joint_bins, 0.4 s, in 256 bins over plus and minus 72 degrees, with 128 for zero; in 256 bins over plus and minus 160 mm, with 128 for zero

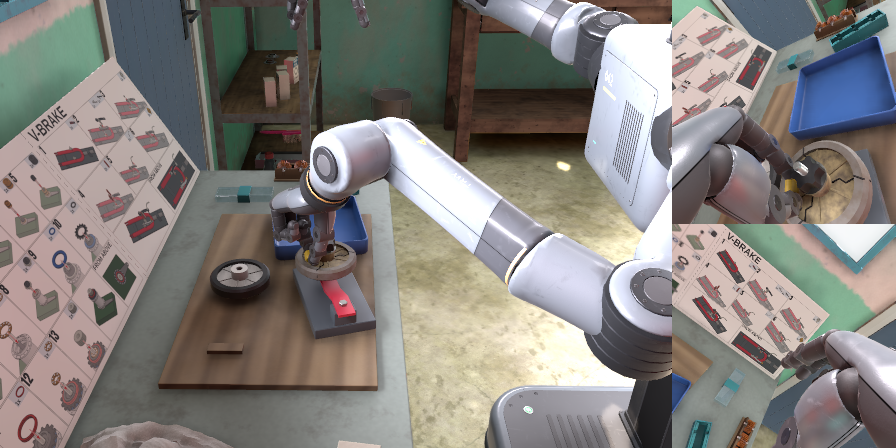R joints 84 71 -39 90 -103 96 -146, 575 -193 332, 0 0 -100, 100 0 0, 96, tips 17 -13 122, 29 106 123, 6 107 125, -18 107 121. L joints 44 62 -33 112 78 -66 0, 596 159 85, 3 -3 -100, -65 76 -4, 1, tips 16 -33 123, 24 -56 125, 6 -44 68, -13 -40 60. Torso joints 470. Camera 522 952 581, 4 -87 -49, -100 -3 -1

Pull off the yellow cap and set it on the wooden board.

128 128 128 128 128 128 128 255 128 128 128 128 128 128 128 128 128 128 128 128 132 130 132 125 136 123 122 0 128 128 128 128 128 128 128 127 127 128 127 128 128
